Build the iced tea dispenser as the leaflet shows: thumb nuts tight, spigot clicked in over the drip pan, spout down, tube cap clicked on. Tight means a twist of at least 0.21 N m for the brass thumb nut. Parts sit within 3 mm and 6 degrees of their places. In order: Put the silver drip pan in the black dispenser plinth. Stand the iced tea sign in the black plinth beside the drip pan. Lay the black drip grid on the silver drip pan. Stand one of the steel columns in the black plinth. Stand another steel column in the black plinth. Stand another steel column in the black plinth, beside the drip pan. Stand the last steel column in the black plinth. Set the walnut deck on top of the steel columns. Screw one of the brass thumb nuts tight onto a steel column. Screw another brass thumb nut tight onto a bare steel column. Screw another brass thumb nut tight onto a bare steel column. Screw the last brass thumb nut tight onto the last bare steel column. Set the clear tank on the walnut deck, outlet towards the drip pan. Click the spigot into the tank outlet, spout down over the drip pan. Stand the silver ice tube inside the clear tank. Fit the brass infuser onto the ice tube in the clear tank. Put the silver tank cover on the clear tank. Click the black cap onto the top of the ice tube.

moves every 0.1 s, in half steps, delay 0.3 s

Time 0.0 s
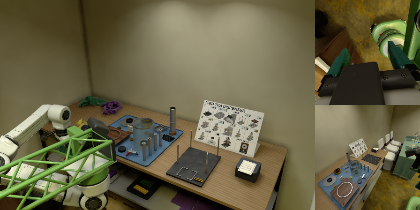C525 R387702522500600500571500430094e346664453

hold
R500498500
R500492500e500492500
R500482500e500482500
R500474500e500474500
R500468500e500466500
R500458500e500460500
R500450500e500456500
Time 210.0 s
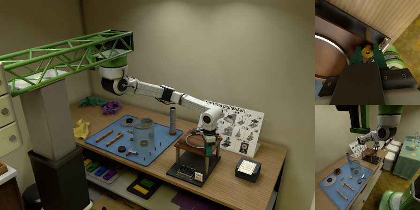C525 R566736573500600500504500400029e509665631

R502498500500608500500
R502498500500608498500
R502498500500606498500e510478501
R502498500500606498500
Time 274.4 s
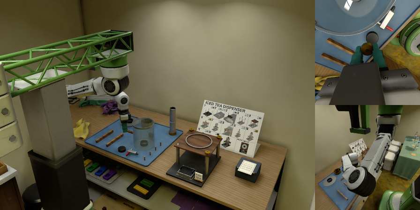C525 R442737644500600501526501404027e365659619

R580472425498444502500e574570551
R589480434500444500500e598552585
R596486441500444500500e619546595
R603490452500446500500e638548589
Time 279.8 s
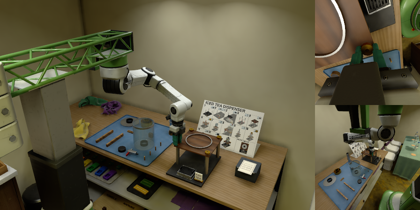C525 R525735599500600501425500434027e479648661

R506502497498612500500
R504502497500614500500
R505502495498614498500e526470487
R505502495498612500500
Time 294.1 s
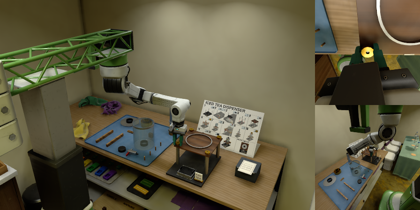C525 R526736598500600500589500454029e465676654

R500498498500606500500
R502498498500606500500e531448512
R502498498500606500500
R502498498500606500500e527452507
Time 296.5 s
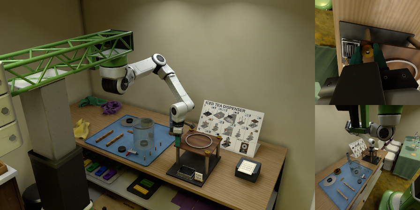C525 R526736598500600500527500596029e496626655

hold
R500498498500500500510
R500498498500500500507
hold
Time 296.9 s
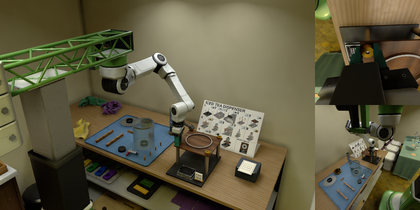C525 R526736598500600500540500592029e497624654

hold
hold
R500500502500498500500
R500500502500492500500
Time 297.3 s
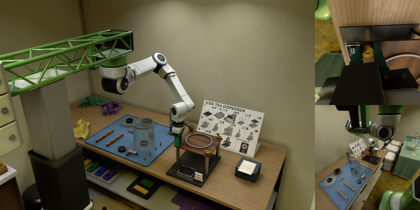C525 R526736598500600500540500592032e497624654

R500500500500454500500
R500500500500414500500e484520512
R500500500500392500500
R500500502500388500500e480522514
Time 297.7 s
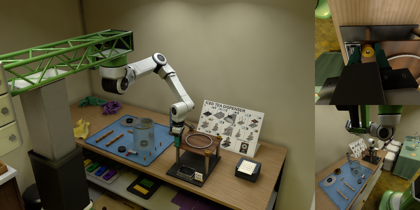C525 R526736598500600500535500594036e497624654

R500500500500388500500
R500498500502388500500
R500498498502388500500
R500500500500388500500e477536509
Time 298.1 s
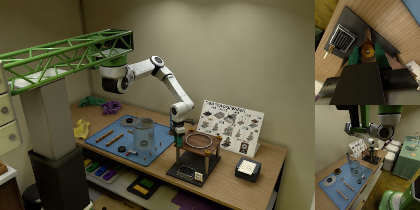C525 R526736598500600500461500592036e493629657

R500500500500388500500
R500500500500388500500e477534507
R498500498500388500500
R500500500500388500500
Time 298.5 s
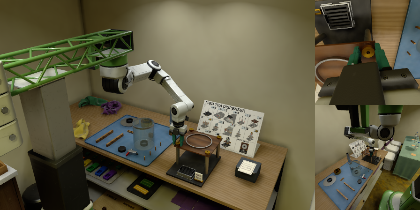C525 R526736598500600500406500535036e488636659

R500500500500388500500e478540501
R500498500502388500500
R500498500502390500500
R498500500500390500500e472546499
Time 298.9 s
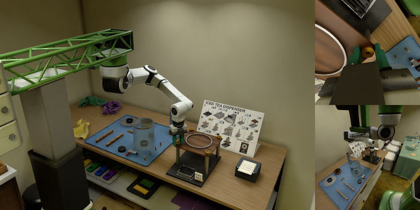C525 R526736598500600500410500457036e483645660

R498500500500388500500
R500500498500388500500e472546495
R500500498500388500500
R500500500500388500500
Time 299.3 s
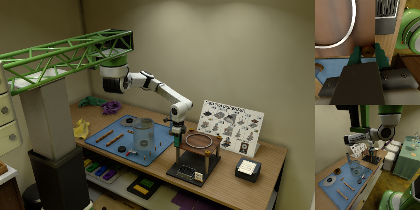C525 R526736598500600500468500405036e477653660

R500500500500388500500e471552486
R500500500500390500500
R500500498500402500500
R498500500500420500500e480538483
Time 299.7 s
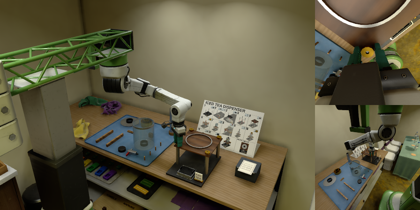C525 R526736598500600500547500411036e471664658

R500500500500452500500
hold
hold
R500498500500500500464
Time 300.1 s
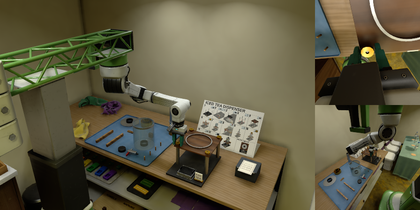C525 R526736598500600500590500457036e466674655

hold
hold
hold
hold
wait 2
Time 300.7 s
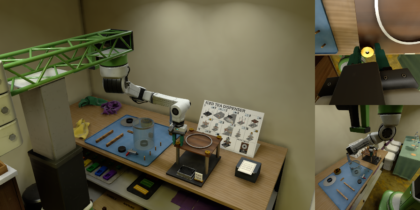C525 R526736598500600500592500461033e465675654

hold
R500500498500544500500
R500500498500588500500e526454519
R500500498500610500500
R500500500500610500500
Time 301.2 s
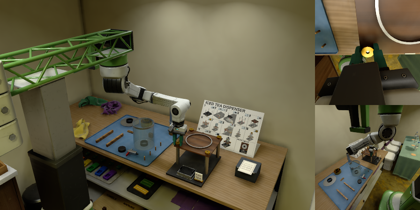C525 R526736598500600500591500458029e465675654

R500500500500610498500e531446514
R500500498500610498500
R500500498500610500500
R500500498500610500500e532448506
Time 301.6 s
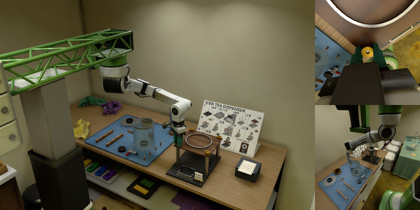C525 R526736598500600500537500407029e471665658

R500500498500610500500
R500500498500612500500
R500500498500612500500e528456499
R500500498500610500500
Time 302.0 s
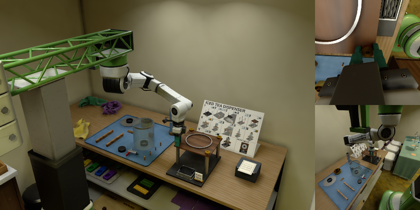C525 R526736598500600500459500409029e477654660

R500500498500610500500
R500500498500610500500e527458495
R500500498500610500500
R500500498498610500500
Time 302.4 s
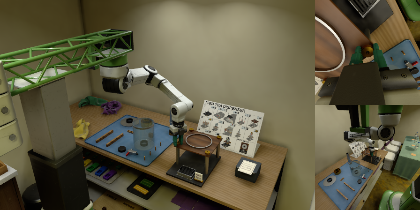C525 R526736598500600500406500465029e483645660

R500500498498610500500e523464491
R500500500500610500500
R502500500500610498500
R504500500500608498500e521466491
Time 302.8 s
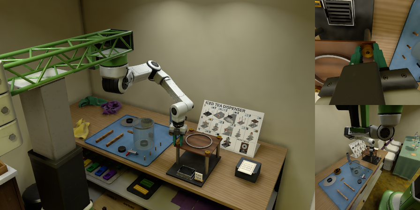C525 R526736598500600500409500542029e488637659

R504500500500600498500
R502498500500584500500
R500498498500552500500
hold
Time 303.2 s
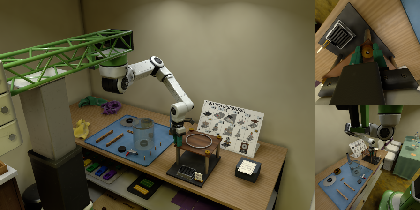C525 R526736598500600500463500593029e492630657

hold
hold
R500498498500500500513
hold
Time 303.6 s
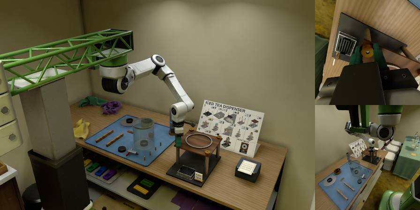C525 R526736598500600500493500600029e494627656

hold
hold
hold
hold
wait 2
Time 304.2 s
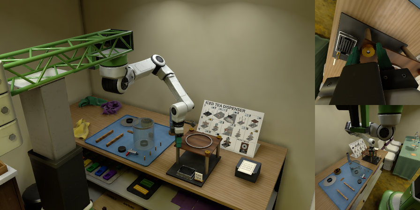C525 R526736598500600500493500600042e495627656

hold
R500482500
R495464505500500500479
R475458527500494500500e465460520
R450466550500486500500e437456535
R434476564500478500500e416462542
R429482570500474500500e406466541
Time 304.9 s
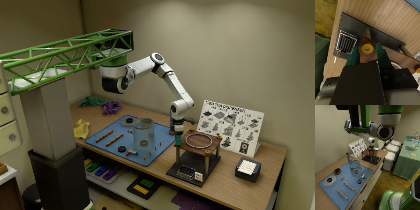C525 R525731599500600500493500600042e493625656

R429486572500474500500e401468536
R427486574500474500500e398464530
R427488574500476502500e380480530
R427488574500476502500e366496524
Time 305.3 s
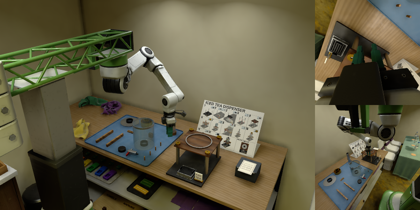C525 R512726612501600500477500597021e478617664

R427492572500474500500e367494514
R429492570500472500500e381484502
R436496563500476500500e418466492
R447500554500482500500e457450489
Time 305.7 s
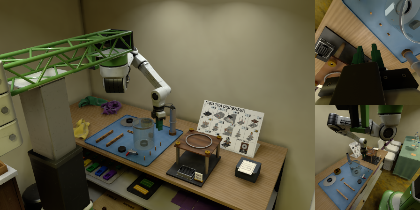C525 R496724627500600500460500592021e453612670

R463504538500490500500e487458490
R477506523500494500500e501476494
R488506513
R495502507
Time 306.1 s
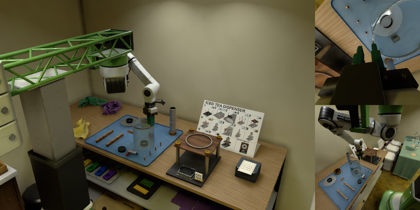C525 R484724640500600500446500584021e435606669

R498500504
hold
hold
hold
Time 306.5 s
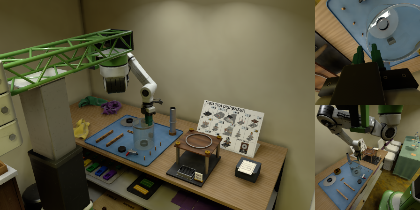C525 R481725642501600500445501583021e434603668

hold
hold
R500502498
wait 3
R500512500
R500526500
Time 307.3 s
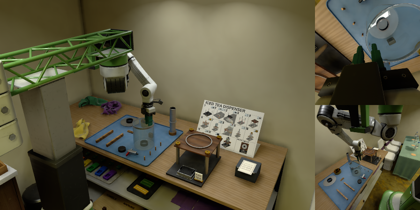C525 R481725642501600500445501583021e434603668

R498536498500500502500
R498540498e503546508
R500534498e495542507
R502526500
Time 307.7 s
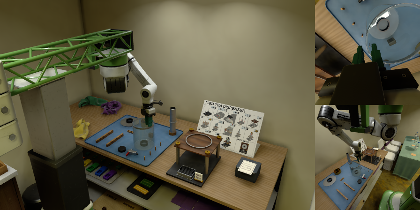C525 R481728642501600500445501584021e435606669

hold
R500504500
hold
R500500500502500500479
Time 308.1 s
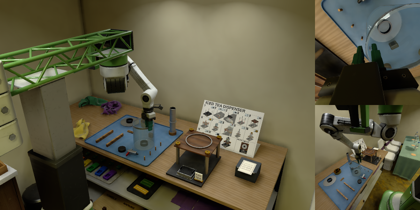C525 R481735642500600500445500583021e435614670

hold
hold
hold
hold
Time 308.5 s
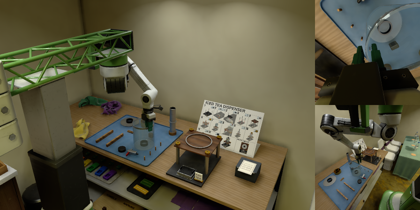C525 R481735642500600500445500583021e435614670

hold
hold
hold
hold
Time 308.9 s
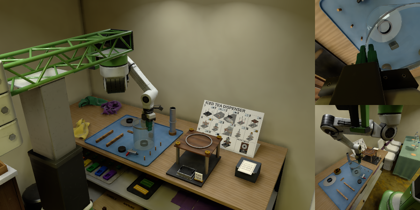C525 R481735642499600500445499583006e435614670

hold
R506478501500490500500
R514456502500476500500e509460493
R530440506502450500500e515450492
R546432506502426500500e511464491
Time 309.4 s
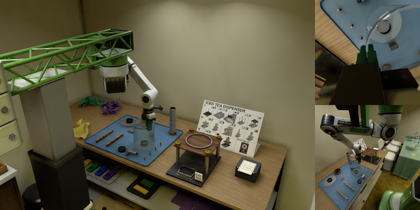C525 R481735642500600500445500583006e435614670

R559426509502412500500e501480494
R567424510502408500500e498494498
R571422511502408500500e506496499
R571422511502408502500e525482497
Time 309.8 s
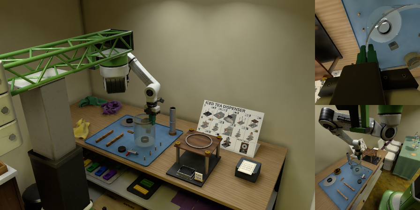C525 R489723643500600499415501553006e436607669

R571422511502408502500e539468493
R573422509502406502500e537482496
R572426505502406502500
R573432497502408502500
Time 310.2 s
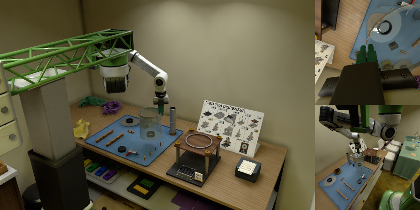C525 R503707645500600499401499488006e437605668

R573448481502408502500e561490493
R573462461500406502500e569500494
R574480442498406502500e584498488
R575488433498408502500e595488479
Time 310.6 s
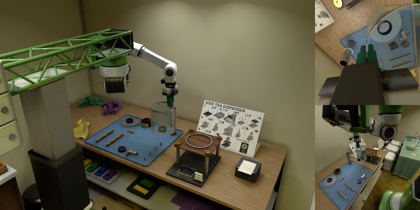C525 R519693646500600500430500428006e445600668

R573496426498408502500e596488473
R569496428498408502500e590506475
R558500437498414502500e573522481
R546502449496424502500e556522485
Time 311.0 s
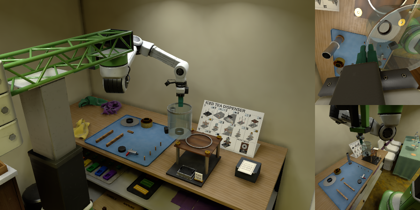C525 R534690634501600500491500400006e462599665

R530506467496446500500e538510486
R519508480496470500500
R509508489498486500500
R505504493498492500500
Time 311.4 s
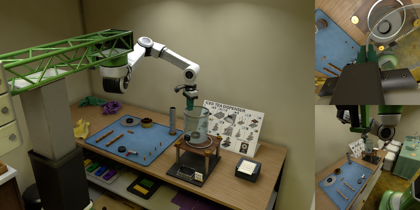C525 R546691622500600500548500412006e478601660

R503500494496496498500
hold
hold
hold
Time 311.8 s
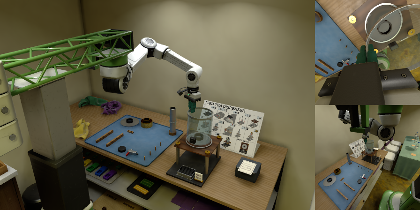C525 R548693620500600500557500418006e483602659

R498504500498498498500
R496510500498496498500
R498508500
R500504498
R500506498
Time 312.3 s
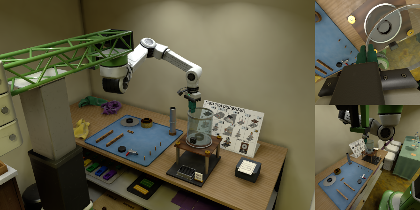C525 R548694620501600500558499419006e482603659

R498512498
R500512498
R500508500
R500502500
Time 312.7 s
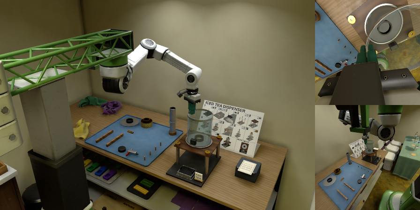C525 R548696620501600500559499419006e483604659

hold
hold
R500504498500500500515
hold
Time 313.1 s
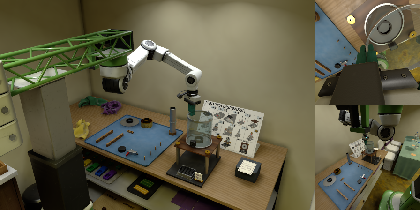C525 R548698620501600500559499419006e483605660

R500504500
hold
hold
hold
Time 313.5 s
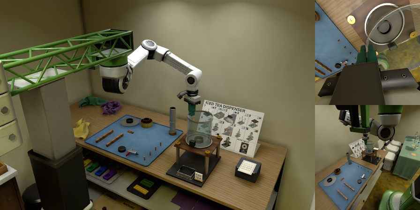C525 R548698620500600500559500419006e483605659

hold
hold
R500478500
R500460500
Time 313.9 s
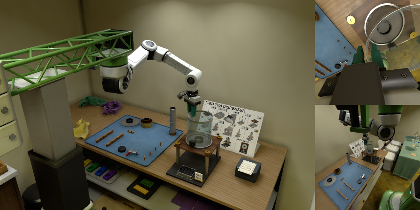C525 R548698620501600500559499419021e483606659

R500466500e489498505
Re488534515
R500498498e488556519
Re490564517
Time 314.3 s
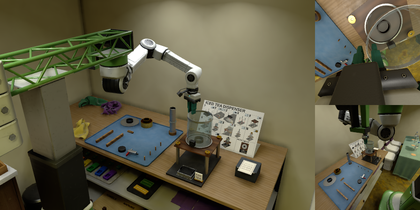C525 R548693620501600500559499419021e482604660

Re490566515
Re493568511
R489490505500510502503e485546510
R470466512497528508500e474510511
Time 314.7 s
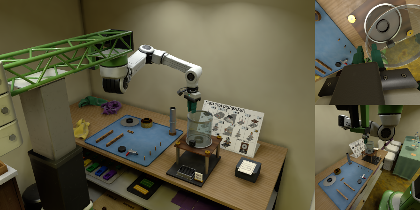C525 R548692620501600499559499419021e480613663

R453462518494546513500e468492512
R443486525492558515500e469496510
R432522530494564519500
R421542537496564520500
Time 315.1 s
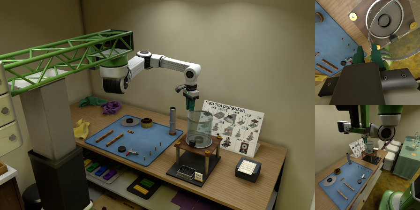C525 R544688622497600498548500412023e476622665

R417554538500562518500
R414560542502560518500e456512513
R414562542502556518500e458508511
R416562544504554517500e461508509
